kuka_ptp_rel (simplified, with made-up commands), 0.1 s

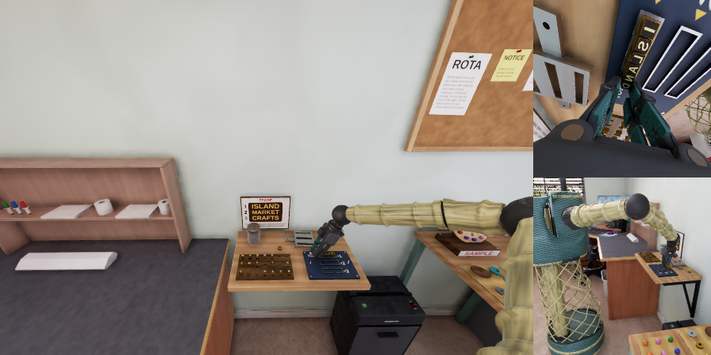R joints 119 67 36 103 -62 -49 -59, 691 -431 44, 8 37 -93, -97 25 1, 17. Torso joints 716. Base. Camera 139 -25 729, 88 -24 -41, -26 -96 0

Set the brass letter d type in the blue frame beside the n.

PTP_REL {A1 0.05, A2 0.09, A3 0.00, A4 0.09, A5 0.01, A6 0.01, A7 0.00}
GRIP(26.8)
